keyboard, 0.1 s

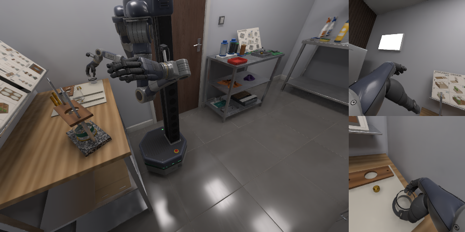R -807 446 1224, -17 91 -39, -92 0 40, 51, tips 15 13 124, 24 79 126, 6 80 125, -10 40 62, -21 39 56. L -189 164 442, -95 26 -17, 6 68 73, 96, tips 15 12 123, 21 -106 124, 4 -106 125, -13 -107 122, -28 -104 102. Base. Camera 1385, -3 62 78, 100 5 0

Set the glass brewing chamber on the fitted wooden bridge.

R> r3 x15 thumb 1 1 0 ring 0 0 -2
